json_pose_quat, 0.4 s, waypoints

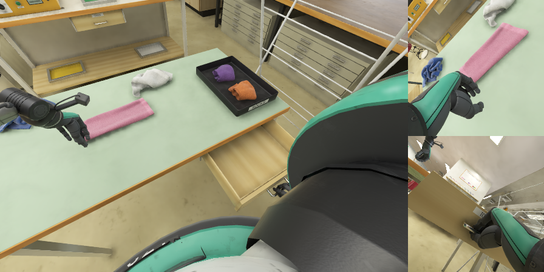R 116 -430 689, 84 1 -54, 54 1 84, 0, tips 15 43 123, 22 50 125, 4 45 122, -13 47 122, -28 54 109. L 569 126 888, -26 3 -97, -96 11 26, 21, tips 16 -29 124, 21 -65 125, 4 -65 125, -13 -65 122, -28 -66 109. Base. Head -31 52. Camera 86 -39 1374, 49 -32 -81, -52 -85 3
{"right": {"position": [0.116, -0.430, 0.689], "rotation": [0.336, 0.617, 0.624, 0.342], "gripper": 0.000, "thumb": [0.015, 0.043, 0.123], "index": [0.022, 0.050, 0.125], "middle": [0.004, 0.045, 0.122], "ring": [-0.013, 0.047, 0.122], "little": [-0.028, 0.054, 0.109]}, "left": {"position": [0.569, 0.126, 0.888], "rotation": [0.087, 0.660, -0.740, -0.099], "gripper": 0.021, "thumb": [0.016, -0.029, 0.124], "index": [0.021, -0.065, 0.125], "middle": [0.004, -0.065, 0.125], "ring": [-0.013, -0.065, 0.122], "little": [-0.028, -0.066, 0.109]}, "base": [0.000, 0.000, 0.000], "head": [-0.547, 0.902]}

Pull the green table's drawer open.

{"right": {"position": [0.105, -0.430, 0.690], "rotation": [0.337, 0.619, 0.622, 0.342], "thumb": [0.023, 0.076, 0.105], "index": [0.018, 0.025, 0.113], "middle": [0.005, 0.041, 0.119], "little": [-0.027, 0.049, 0.108]}, "left": {"position": [0.568, 0.126, 0.888], "thumb": [0.015, -0.029, 0.124], "ring": [-0.013, -0.064, 0.121]}}
